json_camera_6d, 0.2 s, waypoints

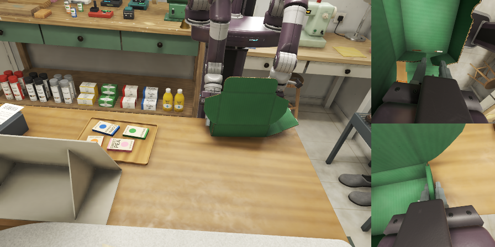R 99 0 1014, -6 99 -10, -99 -7 -10, 15. L 318 -48 1031, -7 70 71, 2 -71 71, 35. Base. Camera 1473, 7 -78 -62
{"right": {"position": [0.099, 0.000, 1.014], "rotation": [0.106, -0.092, -0.990, -0.992, -0.073, -0.099], "gripper": 0.015}, "left": {"position": [0.318, -0.048, 1.031], "rotation": [-0.997, -0.068, -0.033, 0.025, -0.708, 0.705], "gripper": 0.035}, "base": [0.000, 0.000, 0.000]}

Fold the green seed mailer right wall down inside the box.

{"right": {"position": [0.097, 0.004, 1.014], "rotation": [0.104, -0.110, -0.988, -0.991, -0.091, -0.095], "gripper": 0.006}, "left": {"position": [0.318, -0.045, 1.035], "rotation": [-0.997, -0.067, -0.033, 0.024, -0.706, 0.708], "gripper": 0.035}, "base": [0.000, 0.000, -0.001]}
